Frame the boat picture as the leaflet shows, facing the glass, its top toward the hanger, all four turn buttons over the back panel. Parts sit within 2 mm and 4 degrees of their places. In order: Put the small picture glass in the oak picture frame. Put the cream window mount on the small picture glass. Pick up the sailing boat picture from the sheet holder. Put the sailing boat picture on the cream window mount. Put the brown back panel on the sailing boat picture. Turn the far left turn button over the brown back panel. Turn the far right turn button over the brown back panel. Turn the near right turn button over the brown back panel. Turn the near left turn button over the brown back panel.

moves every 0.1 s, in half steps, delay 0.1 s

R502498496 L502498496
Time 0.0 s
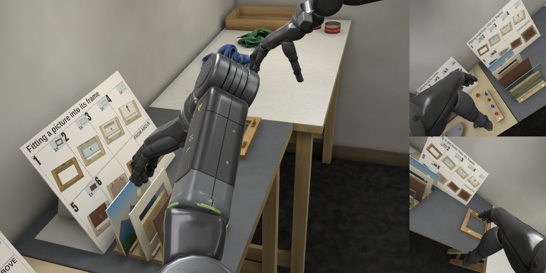C530 R535612523500600500409500541096t515488623i521606624m504606625r487607622l472604602e634551501 L480611415500600500591500459096t515512623i521394624m504394625r487393622l472396602e491593332

hold
Ri501500500r500489501l500498501
Ri502500500m501500500r500458494l502476507
Ri502500500m502500500r502437467l506446496
Rm502500500r503450448l507440468
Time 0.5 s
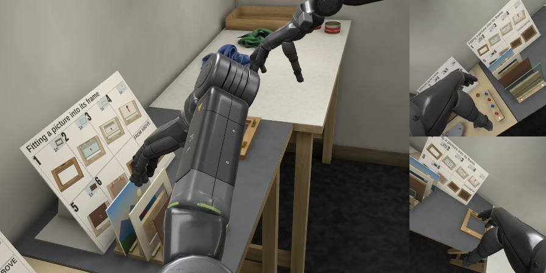C530 R536612522500600500409500541096t515488623i523605624m505606625r487576620l473588608e634551501 L480611415500600500591500459096t515512623i521394624m504394625r487393622l472396602e491593332

Rl505463455
Rl501490465
Rl500500486
Rr500501495l500501494
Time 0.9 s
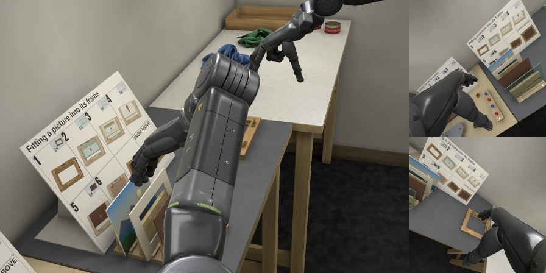C530 R536612522500600500409500541096t515488623i523606624m506606625r490539571l478539564e634551501 L480610415500600500591500459096t515512623i521394624m504394625r487393622l472396602e491593332

hold
Li501500500r500511501l500502501
Li502500500m501500500r500542494l502524507
Li502500500m502500500r502563467l506554496
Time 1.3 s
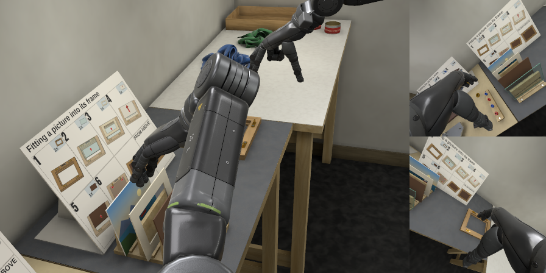C530 R536612522500600500409500541096t515488623i523606624m506606625r490540566l479539560e634551501 L480611415500600500591500459096t515512623i522395624m504394625r487401622l472398603e491593332

Lr503550448l507560468
Ll505537455
Ll501510465
Ll500500486
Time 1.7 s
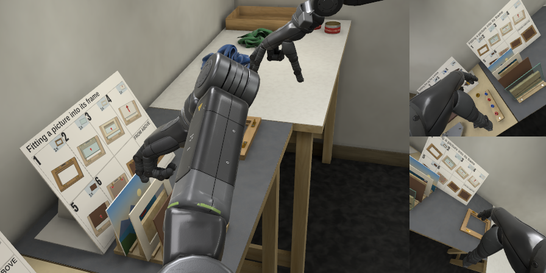C530 R536612522500600500409500541096t515488623i523606624m506606625r490540566l479539560e634551501 L480611415500600500591500459096t515512623i523394624m506394625r490461572l479462570e491593332

Ri500498501 Li500502501r500499495l500499495
R501496498t500506501i500491501m500494500 L499496488t500494501i500509501m500506500l501499497
R501494498t500511501i500486501m500488500 L497494474t500489501i500514501m500512500
Rt500512501i501488500m500488500 L492490447t500488501i501512500m500512500l500500499
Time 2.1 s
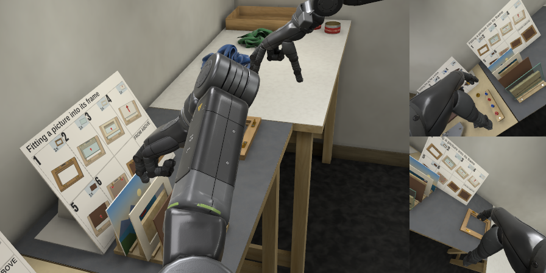C530 R536612523500600500409500541094t515491624i523599626m506603625r490540566l479539560e634551501 L480610414500600500591500459094t515509624i523401626m506397625r490460567l479461560e491593332

Rt500513500i501490500m500488500 L487486421t500487500i501510500m500512500
Rt500512500i500489500m500488500 L483482396t500488500i500511500m500512500
Rt500513500i500489500m500488500 L481480384t500487500i500511500m500512500
Rt500513500i500489500m500488500 L479480379t500487500i500511500m500512500
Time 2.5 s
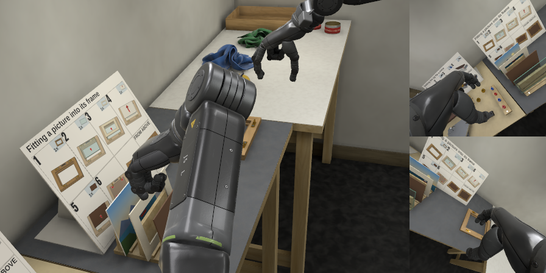C530 R535612523500600500409500541062t515508624i524583626m506586625r490540566l479539560e634551501 L477608399500600500591500459062t515492624i524417626m506414625r490460566l479461560e492594320

Rt500511500i500488500m500488500 L480478377t500489500i500512500m500512500e536498393
R501498498t500510500i500487500m500488500 L480478377t500490500i500513500m500512500
Rt500509500i500494500m500488500 L481478379t500491500i500506500m500512500
Rt500509500i500494500m500495500 L480480381t500491500i500506500m500505500
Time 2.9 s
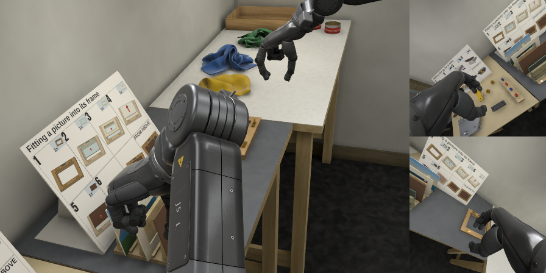C530 R536612522500600500409500541033t515521624i524568626m506571625r490540566l479539560e634551501 L473604376500600500591500459033t515479624i524432626m506429625r490460566l479461560e499594299

Rt500503500m500495500 L481480388t500497500m500504500
Rt500504500 L485484408t500496500
Rt500504499i500497499m500496499r500500499 L489488435t500497499i500503499m500504499
Rt501511497i499495498m500494498r500500497l500500498 L493494463t501489497i499505498m500506498r500500497l500500498
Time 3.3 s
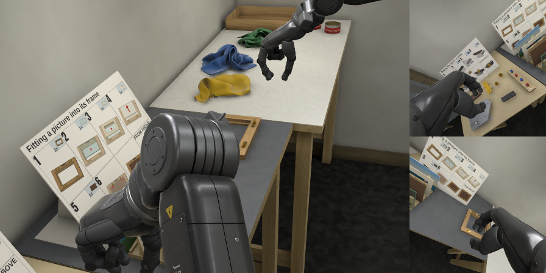C530 R536611522500600500409500541022t515528625i524564626m506564626r490540566l479539560e634551501 L470601356500600500591500459022t515472624i524436626m506435625r490460566l479461560e508595284

Rt500501500i500501500m500501500r499500500l501500500 L496496485t500499500i500499500m501500500r499500500l501500500
Rm500502501r500500501 L499498497r500500501
Rl500500501 Lm500497501l500500501
hold
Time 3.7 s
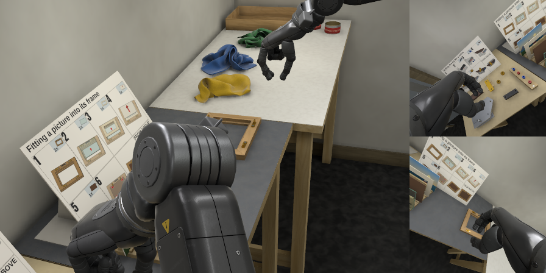C530 R536611522500600500409500541018t515531624i524564625m506564625r490540566l479539560e634551501 L469601353500600500591500459019t515469624i524436625m507436625r490460566l479461560e511595281

Rt500499500
hold
hold
R501496498
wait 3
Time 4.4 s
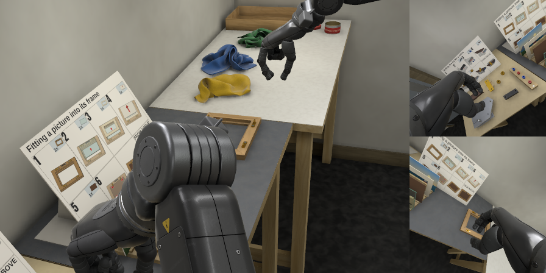C530 R536611522500600500409500541020t515530624i524565625m506564625r490540566l478539560e634551501 L469601353500600500591500459020t515470624i524435625m506436625r490460566l478461560e511595281

B501499500
B505493500
B511482500
B519469499
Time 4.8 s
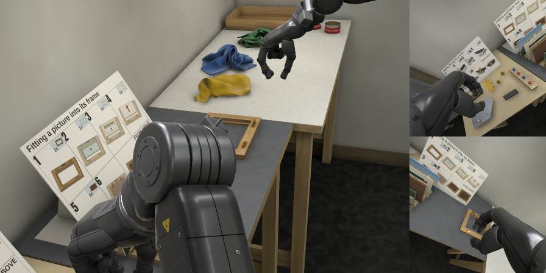C530 R535610523500600500409500541020t515530624i524565625m506564625r490540566l478539560e634551502 L469601354500600500591500459020t515470624i524435625m506436625r490460566l478461560e510595282

B526458499
B531451498
B533447499
B533448499
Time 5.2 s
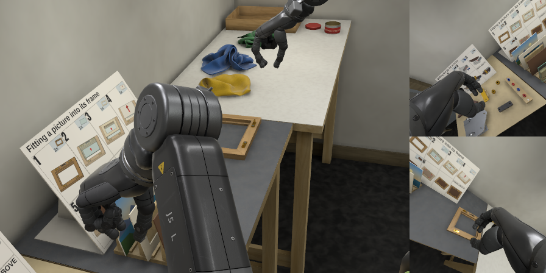C530 R533612546500600500409500541020t515530624i524565625m506564625r490540566l478539560e632551521 L466600378500600500591500459020t515470624i524435625m506436625r490460566l478461560e507595301

B531450499
B527457499
B522466499
B515477499
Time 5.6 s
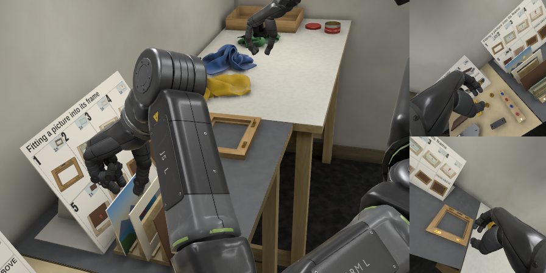C530 R530612569500600500409500541020t515530624i524565625m506564625r490540566l478539560e629551544 L463600401500600499591499459020t515470624i524435625m506436625r490460566l478461560e504595325

B507489499
hold
hold
hold
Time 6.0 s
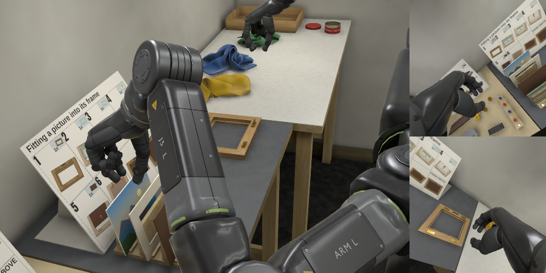C530 R530611573500600500409500542020t515530624i524565625m506564625r490540566l478539560e629550551 L462601405500600500591500458020t515470624i524435625m506436625r490460566l478461560e503596332

hold
hold
hold
hold
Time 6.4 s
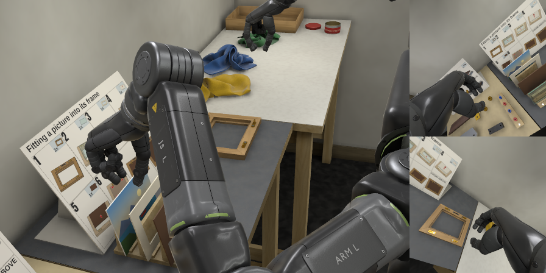C530 R530611573500600500409500542020t515530624i524565625m506564625r490540566l478539560e628551551 L462601405500600500591500458020t515470624i524435625m506436625r490460566l478461560e503595332

hold
hold
hold
R503498504
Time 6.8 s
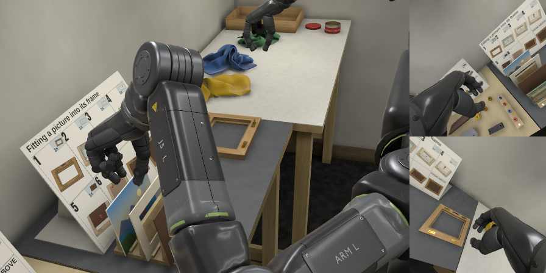C530 R530611573500600500409500542020t515530624i524565625m506564625r490540566l478539560e628551551 L462601405500600500591500458020t515470624i524435625m506436625r490460566l478461560e503595332

R507498508499504502500
R516496512496506503500
R523494516496508503500
R531492519494510504500
